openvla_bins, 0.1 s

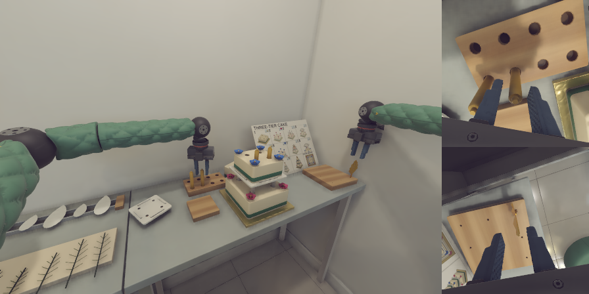R 662 37 791, 0 94 35, 34 33 -88, 30. L -86 114 749, 0 94 35, 100 3 -9, 34. Base. Head 4 20. Camera 467, 0 -94 -35

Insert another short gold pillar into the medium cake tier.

128 128 128 128 128 128 70 128 128 128 128 128 128 25 128 128 128 128 128
